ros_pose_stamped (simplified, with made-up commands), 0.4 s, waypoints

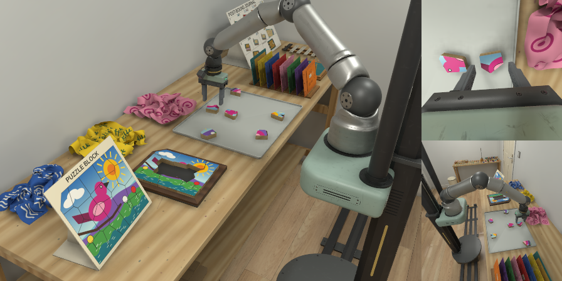R 631 -171 855, 0 0 -100, 100 3 0, 64. Base. Camera -132 1209 1651, 41 -74 -53, -87 -49 1
pose: {position: {x: 0.6315, y: -0.1709, z: 0.8550}, orientation: {x: -0.698, y: -0.716, z: 0.001, w: 0.003}}
gripper: {position: 0.0643}
base: {forward: 0.0000, left: 0.0000, turn_left: 0.000}

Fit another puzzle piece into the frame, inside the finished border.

pose: {position: {x: 0.6320, y: -0.1700, z: 0.8303}, orientation: {x: -0.699, y: -0.715, z: 0.001, w: 0.003}}
